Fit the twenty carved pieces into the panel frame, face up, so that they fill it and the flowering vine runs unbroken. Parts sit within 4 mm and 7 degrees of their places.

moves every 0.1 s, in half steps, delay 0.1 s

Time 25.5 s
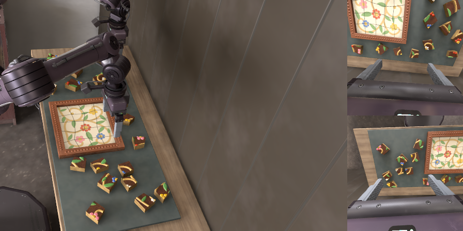C542 R489737487501600500461501592110e442654429 L480748601500600500466500594110e406663611

R460582448498502487500e484538443 L474558584500550500500
R452598439499502486466e479546440 L468570599500560500460e483544550
R449602435499502486500 L466574607499562497470e482562561
R451600436499502486500 L467574608499562497500e484564553
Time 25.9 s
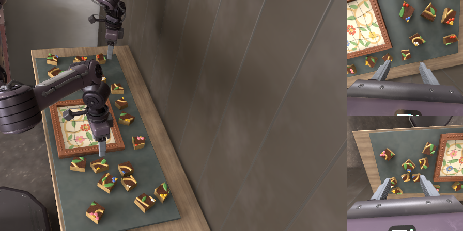C542 R480756475510599499463505593065e438663416 L474761620500600500505500600070e402669619

R457586446498502487500 L473564593500554500500e491556536
R466570454497502489500 L477550574502544501500e495548525
R469564457496500491500 L479544566503540499500e496540519
R473568467498500492500 L477554579501548498500e496548519
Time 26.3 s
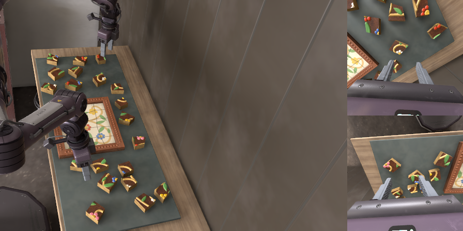C542 R472775465519598498465509593065e433681402 L469775639500600500542500591053e398681629

R479570477499502493500 L472564595500558500500e499562518
R488552493498502495500 L476554580500546500500e503552511
R499524506 L487530541500524500500e505528503
R505506507 L494510515501512498500
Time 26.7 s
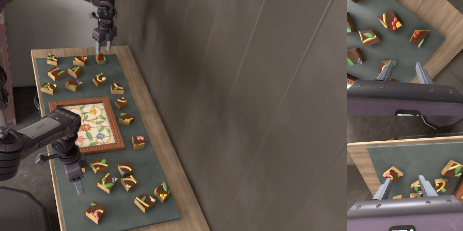C542 R469787462524597497466512593065e432685401 L464787656500600499570501571053e397692633

R504502505501502503500 L493506508501508498500
R503502506 L493506508501508498500
R503502506 L494508510502508501500
R504502509 L495508513502506501500
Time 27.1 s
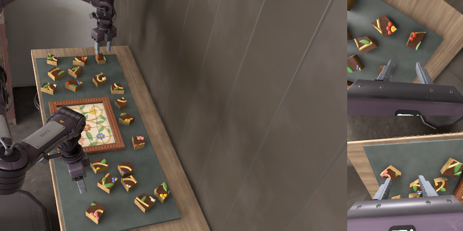C542 R471788464523597497467511594065e434695400 L464789658500600500575500566053e397693634

R504502509 L495508513500506500500
R503504506e504558505 L494508510498508499500e506518497
R502504505502500501500e510524506 L494508510500508500500e508520502
R504500509e515512511 L493508512500508500500
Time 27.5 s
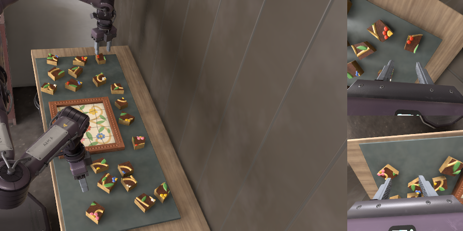C542 R472789466523597497466511594065e435709399 L463791661500600500578500562053e398695633

R504502509499500502500e521516512 L493508512500508500500
R508502511e524514511 L493510512500508500500
R505502512e522506510 L496508511501506498500
R504502509e517506510 L494508510501506498500
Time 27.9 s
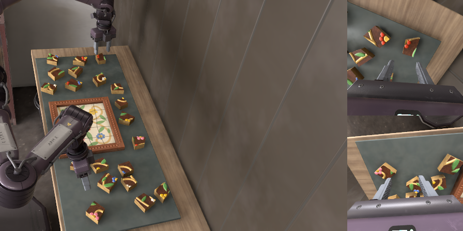C542 R473790469522598497466510594065e438711401 L462793664500600500582500557053e398697633

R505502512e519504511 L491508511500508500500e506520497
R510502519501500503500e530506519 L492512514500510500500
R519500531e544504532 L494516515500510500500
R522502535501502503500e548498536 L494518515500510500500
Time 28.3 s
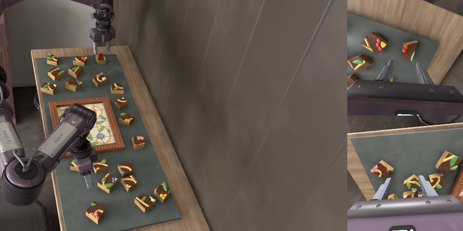C542 R476790472521598497466510594065e442711404 L461796667500600500585500552053e398700633

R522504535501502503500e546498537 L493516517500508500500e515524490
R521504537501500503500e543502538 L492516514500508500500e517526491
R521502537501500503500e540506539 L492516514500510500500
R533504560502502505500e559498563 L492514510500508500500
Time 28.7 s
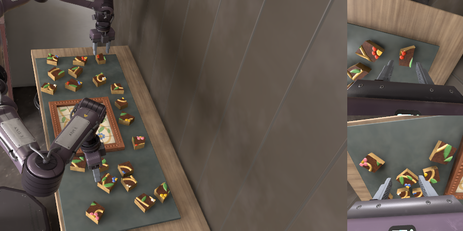C542 R481792481518598497467509594065e452711411 L461800671500600500589500546053e400704632

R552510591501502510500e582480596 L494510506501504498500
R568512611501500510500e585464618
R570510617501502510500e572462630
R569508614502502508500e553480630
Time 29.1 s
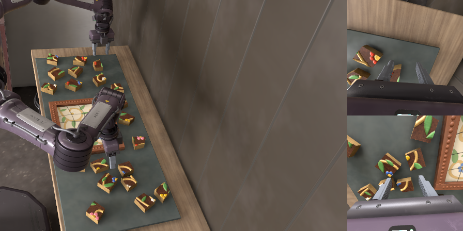C542 R494794501511599498467506594065e467707430 L460802673500600500590500543053e401706632

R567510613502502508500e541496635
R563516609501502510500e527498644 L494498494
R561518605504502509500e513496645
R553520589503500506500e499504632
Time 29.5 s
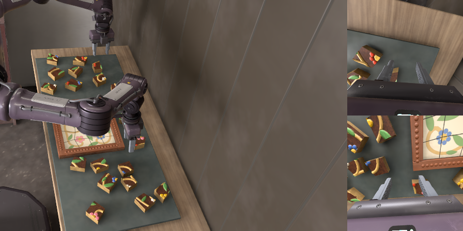C542 R509797526504600498469503595065e476704459 L460802673501600500590500543053e401706632

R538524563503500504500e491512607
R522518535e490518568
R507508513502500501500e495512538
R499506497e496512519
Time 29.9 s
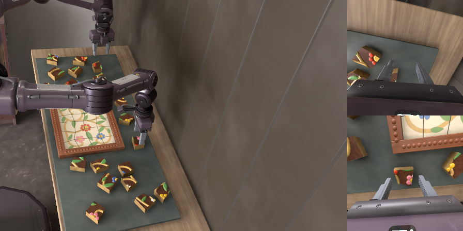C542 R516801539500600500469501595065e475705481 L460802673501600500590500543053e401705632

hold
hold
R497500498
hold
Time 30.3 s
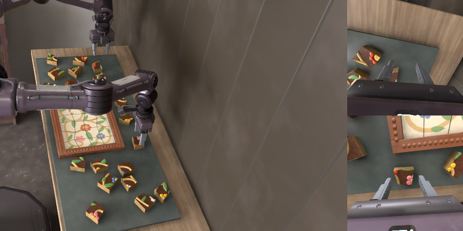C542 R517802538500600500469500595065e475706482 L460802673501600500590500543053e401706632

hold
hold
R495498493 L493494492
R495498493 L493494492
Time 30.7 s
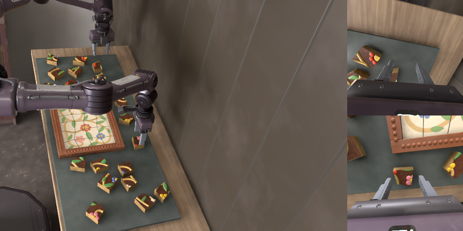C542 R516802539500600500469500595065e475706482 L460802673501600500590500543053e401706632

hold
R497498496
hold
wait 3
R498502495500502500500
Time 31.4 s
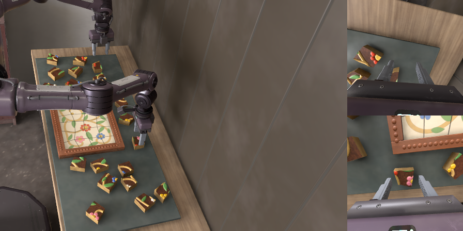C542 R516802538500600500469500595065e475706481 L460802672501600500590500543053e400705633

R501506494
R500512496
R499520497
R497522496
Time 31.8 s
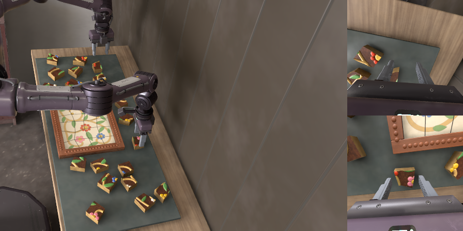C542 R517804538500600500470500595065e475707482 L460802672501600500590500543053e400705633

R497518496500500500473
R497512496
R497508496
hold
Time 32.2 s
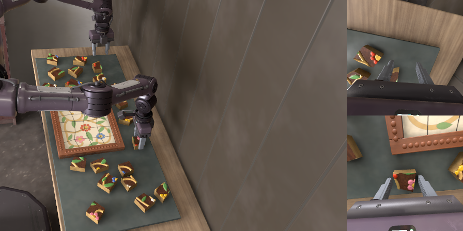C542 R517808538500600500470500595056e474709483 L460802672501600500590500543053e400705633

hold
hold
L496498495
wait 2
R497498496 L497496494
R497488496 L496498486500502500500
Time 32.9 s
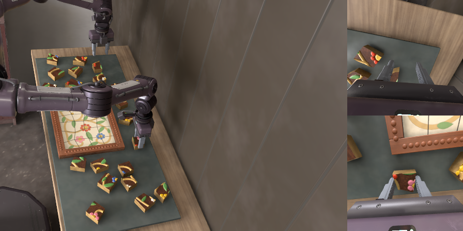C542 R517808538500600500470500595048e474710483 L460802672501600500590500543053e400705633

R497474496 L494498474500506500500
R497450496 L491498447502510501500
R493434496500498500500 L489496425502514501500
R489444496500488500500 L489496421500514500500
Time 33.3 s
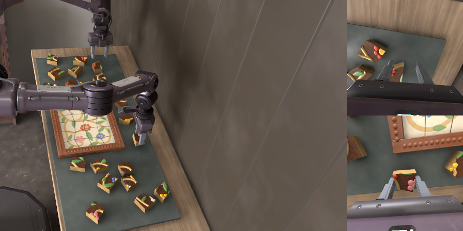C542 R517800538500600500469500595048e475706481 L459802664500600500592500538053e396703635

R480466495500474500500 L491498433500512500500
R469486499500452500500e499476497 L496500459499508502500
R459494500500434500500e499476493 L496498482
R453498499500424500500 L497498494
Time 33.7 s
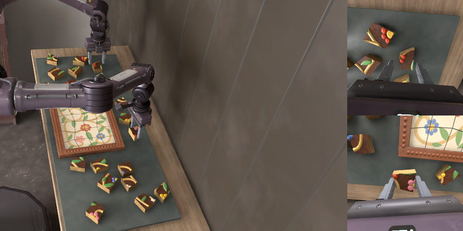C542 R512794538500600500445501583048e475700478 L458802653500600500595500531053e391701638

R448500499499422502500
R448498499500418500500
R446498498502418501500e497476496
R448498499502418501500
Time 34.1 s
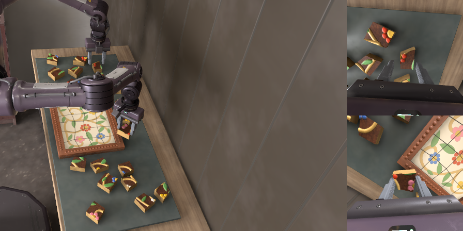C542 R501794538501600500407501537048e475696475 L458802653500600500595501531053e391701638

R448498499500418500500
R448500499500418500500
R448500499500418500500
R448498499500418500500e493476512
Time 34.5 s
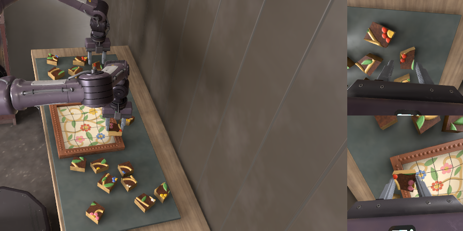C542 R490794538500600500403500475048e475690473 L458802653500600500595501531053e391701638

R447498500500418500500e492472514
R447498500500418500500
R448498499500418500500
R448498499500418500500
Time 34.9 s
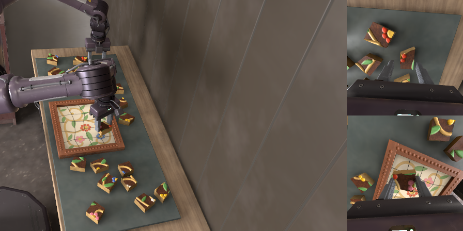C542 R478794539501600500436500423048e473685475 L458802653500600500595501531053e391701638

R448500499500418500500e490478522
R450500499500418500500e488478525
R450498499500420500500e488478521
R451502498500422500500e489484524
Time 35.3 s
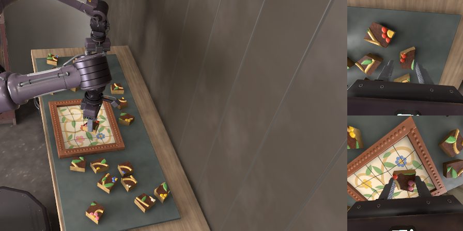C542 R467794539501600500494500400048e471680479 L458802653500600500595501531053e391701637

R454506500502428501500e489486524
R466512499501446503500e492494523
R479514497500466500500e496504519
R488510498500482500500
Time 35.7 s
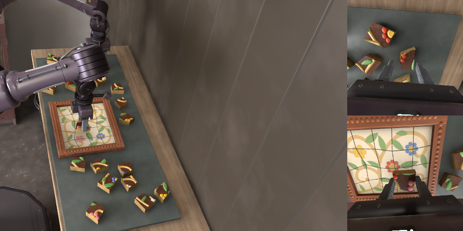C542 R459796540500600500540500408048e469676484 L457802653500600500595501531053e391701637

hold
R499500497
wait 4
L499498497
R501498498 L501498498
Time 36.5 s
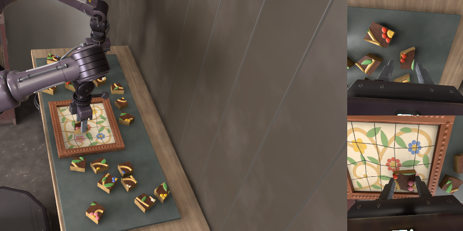C542 R458798540500600500544500410048e469677485 L458802653500600500595500531053e391701637

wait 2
L497498498
hold
R497500496
R499502497501498498500 L499498497500498500500
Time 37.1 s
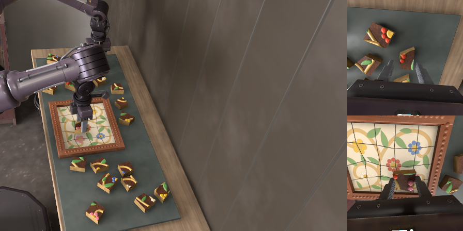C542 R458797540500600500544500410048e469677485 L458802653500600500595501531053e391701637

R499506497 L501500498501494498500
R499512497500500500500 L502504501501490498500
R499516497 L502510501500492500500
R499516497e508522502 L501518498500496500500
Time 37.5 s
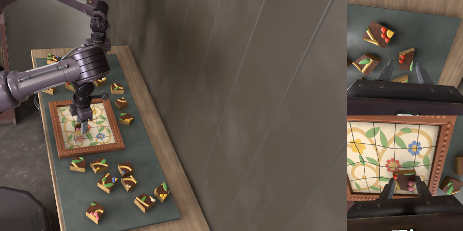C542 R458800540500600500545500411048e469678485 L458803654500600500593500536053e391702637

R498518499e511532501 L499520497500498500500
R499522497e510534503 L499518497
R497520496500500500510e507528504 L497512496500500500473
R499510497 L497506496
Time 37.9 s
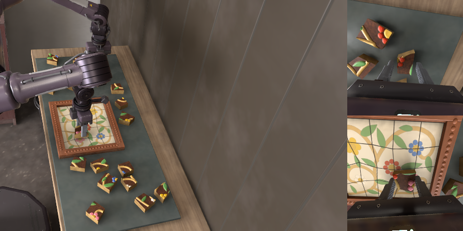C542 R458804540500600500545500411048e471684486 L459808654500600500593500537053e393704637

L497502498
hold
hold
hold
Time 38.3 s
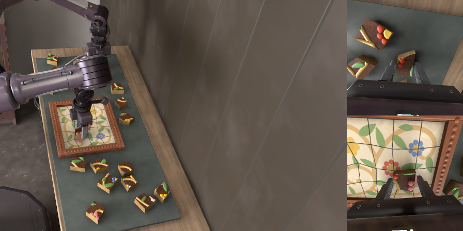C542 R458805540500600500545500411058e471685485 L459808654500600500593500537038e393705636

hold
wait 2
R499492497 L499486497
R499482497 L499472497
R498470495 L497450496
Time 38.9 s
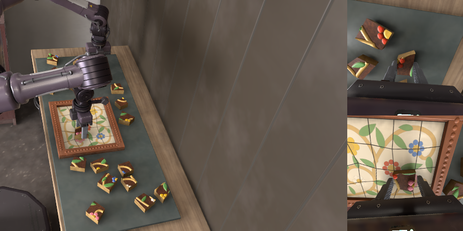C542 R458805540500600500545500411058e471685485 L459808654500600500593500537036e393705637

R501464487500498500510 L497434494500502500500
R508474465500492500500 L496444482500514500500
R515490440500486500500e510496441 L496466466502528501500
R526498409502480501500e517518395 L496484445502546501500
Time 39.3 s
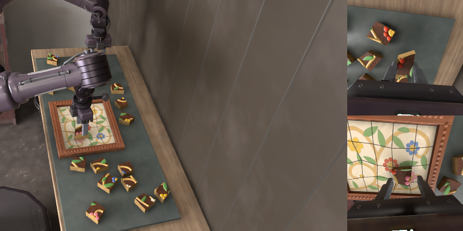C542 R459798537500600500547500412058e471680480 L458796652500600500595500533036e390699638

R535500384502474501500e515542359 L497494427500564500500e505482496
R538500370500470500500e499556341 L495498415500576500500e508480493
R538498366498468499500e478560339 L495496410500580500500
R537498367498468499500e455562342 L492498411500580500500
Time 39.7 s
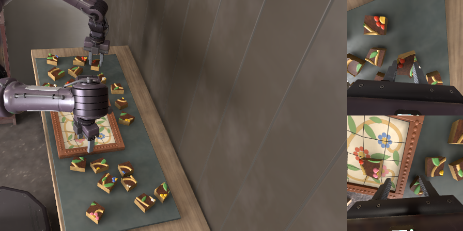C542 R467798513500600501563501422068e473688451 L458795638500600500599500488036e389695638

R537500367498470499500e438544360 L494500412500582500500
R537500367500470500500 L494500412500582500500
R538500370500468500500e418528397 L494498412498582499500
R537502372498468499500 L494498412499582502500
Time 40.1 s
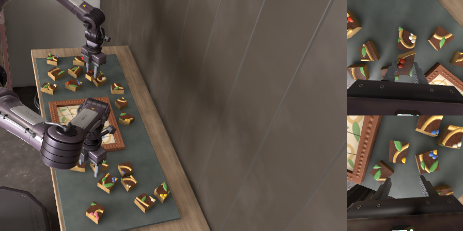C542 R475798484500600500579500439068e459697419 L457795619500600501573500432036e393691635

R535504375498470499500 L494498412499582502500
R531510396500474500500 L494498412498582499500
R522516420500480500500 L493500414498580499500e539482467
R512512454498488499500 L493500414500580500500
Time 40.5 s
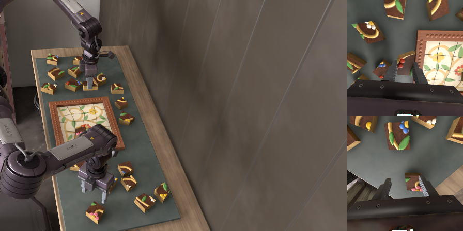C542 R483800458500600501591500458068e441704403 L456794599500600500519500402036e399688631

R505508480 L493500414500582500500
R500504496498498499500 L495498415500582500500
L493498414498582499500
L491498413498582499500
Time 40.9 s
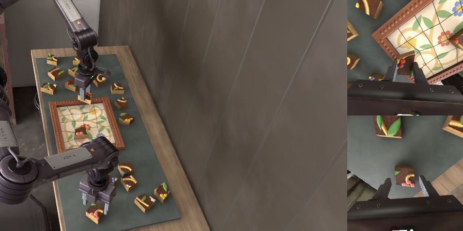C542 R485802451500600500593500463068e438705401 L455795580500600501458501409036e409684621

R497496501 L493500414500582500500e544484438
L493502418500576500500e543484432
L494506425500570500500e537494438
L494512444500554500500
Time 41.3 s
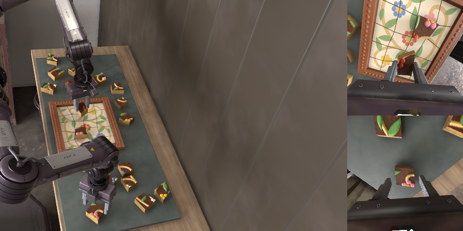C542 R485802451500600500593500463068e438705401 L454795561500600501413501450036e418681609

L495514463499536502500
L497510485498518499500
L497504496498506499500
hold
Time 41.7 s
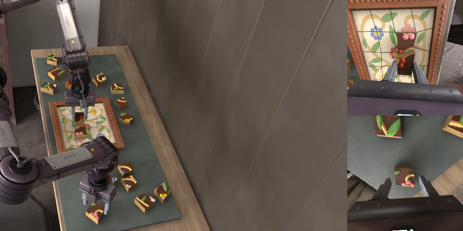C542 R485802451500600500593500463068e439705401 L454798552500600501402500478036e422682601

hold
hold
hold
hold
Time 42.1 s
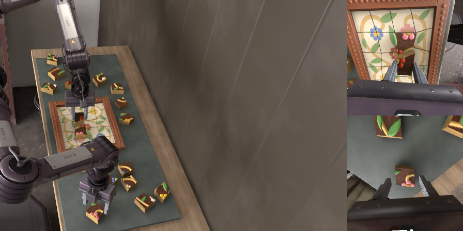C542 R485802451500600500593500463068e439705401 L454798551500600500402500478036e422682601

R496498503 L496500503
R495498504 L497500505
hold
hold
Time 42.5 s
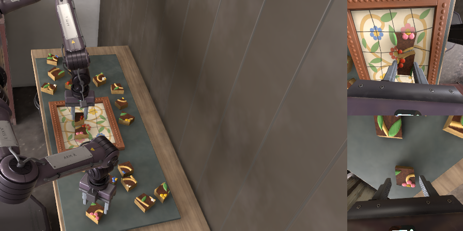C542 R485802452500600500593500463068e439705401 L454798552500600500402500478036e422682602

L497498501
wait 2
L499500502
R499500502 L499504502
R499504502 L499510502
R497512501500498500500 L499514502
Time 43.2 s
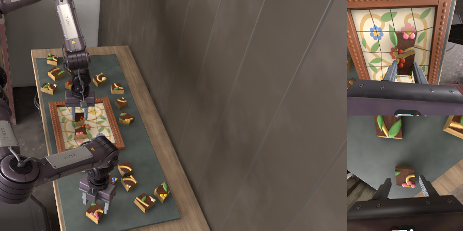C542 R485802452500600500593500463068e439705401 L454799552500600500402500478036e422682602

R498518499 L497516501
R498520499 L497520498
R497518501 L497524498
R496512503 L497520501
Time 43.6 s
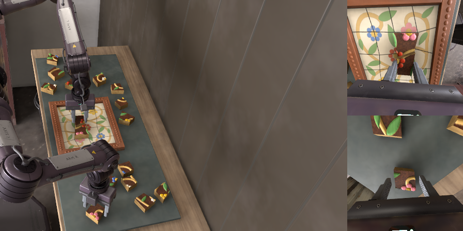C542 R485807452500600500593500464068e440705402 L454803552500600500402500478036e424685601

R497506501 L499510502
R497502501e503506502
hold
hold
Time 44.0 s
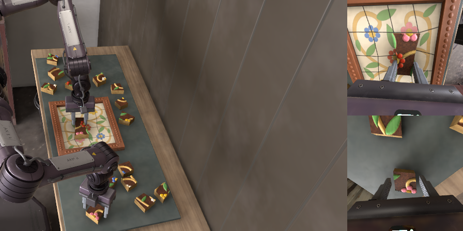C542 R485809452500600500593500464068e441706403 L454805552500600500402500478036e424687600

hold
hold
R497498501500500500473 L497500501500500500510
hold
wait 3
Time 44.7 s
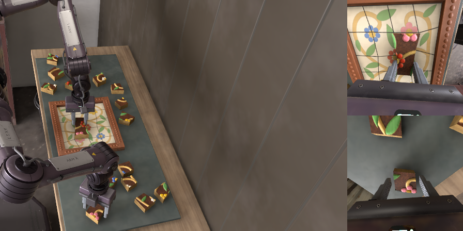C542 R485808452500600500593500464068e441706402 L454805552500600500402500478040e424687600

L497498501
hold
hold
hold
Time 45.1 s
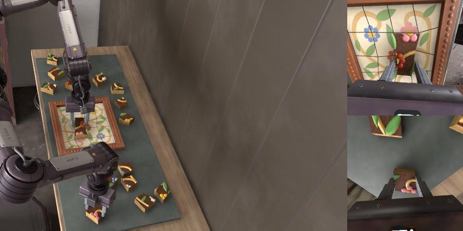C542 R485808452500600500593500464050e441706402 L454805552500600500402500478046e424687600

hold
R497488501 L497490501
R497472501 L497480501
R496450503 L498470503500498500500
R495434504500504500500 L501464510500494500519
